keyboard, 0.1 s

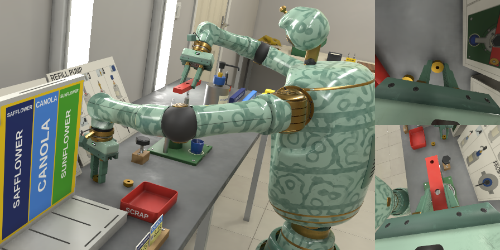R 62 390 1614, -22 79 -57, -93 0 36, 32. L -169 623 1269, 2 100 -1, -71 2 70, 27. Base. Camera 639, 5 32 95, 99 -15 0

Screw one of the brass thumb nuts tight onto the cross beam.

R> d2 f1 s3 q1 x10 L> x10
